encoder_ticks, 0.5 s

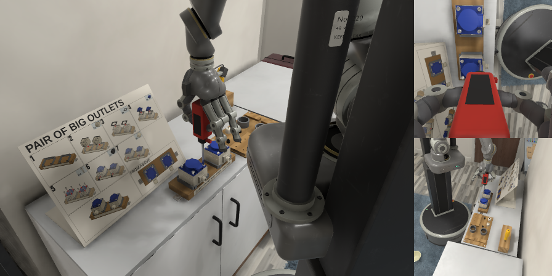R joints -85 20 -47 133 17 43 143, 346 280 221, -4 0 -100, -74 -67 3, 35, tips 0 -35 156, 30 95 177, 0 24 157, -30 95 176. Torso joints 780. Base. Camera -335 336 674, 81 -8 -58, -10 -99 -1
1081,2271,1513,3564,2238,2537,3677,35,0,-35,156,30,95,177,0,24,157,-30,95,176,780,0,0,2048

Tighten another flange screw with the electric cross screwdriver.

1090,2284,1523,3564,2253,2530,3669,20,0,-15,149,30,94,177,0,-5,141,-30,94,176,779,0,0,2048
